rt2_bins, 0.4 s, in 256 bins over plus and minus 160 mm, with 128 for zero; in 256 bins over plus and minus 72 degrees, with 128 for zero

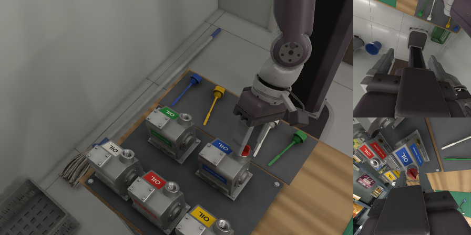R 571 28 132, 49 -8 -87, -77 42 -47, 35. L 316 152 435, 0 0 -100, 0 -100 0, 94. Camera 901 136 771, -42 -35 -84, -52 85 -10

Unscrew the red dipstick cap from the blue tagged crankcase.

0 128 128 128 169 137 55 160 128 128 128 128 128 128 0
